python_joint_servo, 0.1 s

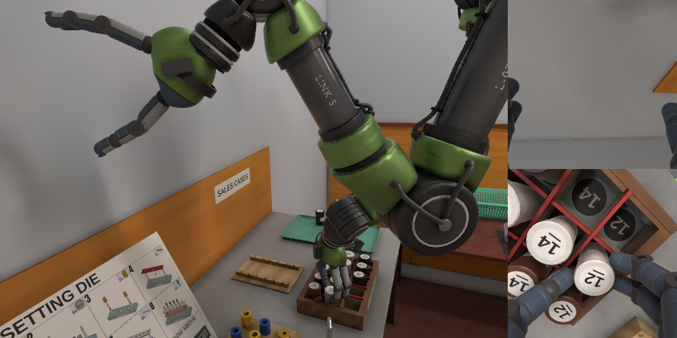R joints -50 3 75 -39 -84 -79, 373 23 67, -2 1 -100, -71 71 2, 31, tips 0 -24 145, 12 24 146, -12 24 146. L joints 27 14 137 0 -108 0, 559 469 601, 88 46 -13, -11 -6 -99, 126, tips 0 75 145, 12 -74 147, -12 -74 147. Torso joints 813. Base. Camera 201 748 604, 44 -86 -28, -90 -44 -6
right.servo_j([-0.872, 0.046, 1.308, -0.683, -1.463, -1.371])
right.gripper.move(0.031)
right.move_thumb(0.000, -0.024, 0.145)
right.move_index(0.012, 0.024, 0.146)
right.move_middle(-0.012, 0.024, 0.146)
left.servo_j([0.475, 0.238, 2.398, -0.005, -1.890, 0.004])
left.gripper.move(0.126)
left.move_thumb(0.000, 0.075, 0.145)
left.move_index(0.012, -0.074, 0.147)
left.move_middle(-0.012, -0.074, 0.147)
torso.move(0.813)
base.move(0.000, 0.000, 0.000)

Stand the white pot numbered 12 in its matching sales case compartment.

right.servo_j([-0.871, 0.046, 1.307, -0.683, -1.462, -1.370])
right.gripper.move(0.038)
right.move_thumb(0.000, -0.027, 0.145)
right.move_index(0.012, 0.028, 0.146)
right.move_middle(-0.012, 0.027, 0.146)
